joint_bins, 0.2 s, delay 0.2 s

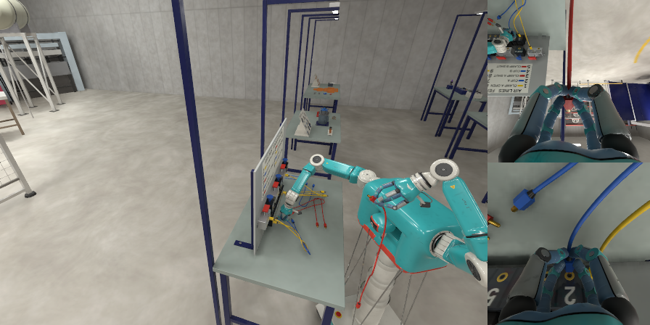R joints 74 71 -99 94 76 -52 32, 495 -427 72, 20 -12 -97, 95 25 17, 13, tips 0 -9 122, 9 0 122, 0 18 122, -16 0 122. L joints 122 71 -47 97 109 -100 -6, 376 196 681, 60 -32 -73, -12 87 -48, 11, tips 0 8 120, 9 0 122, 0 -17 123, -16 0 123. Torso joints 479. Base. Camera 965 784 1230, -14 -86 -48, -98 18 -2

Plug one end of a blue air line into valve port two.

129 124 125 120 133 131 123 0 128 128 128 128 128 128 128 128 128 128 128 128 127 128 128 129 128 129 128 0 128 128 128 128 128 128 128 128 128 128 128 128 129 128 128 128
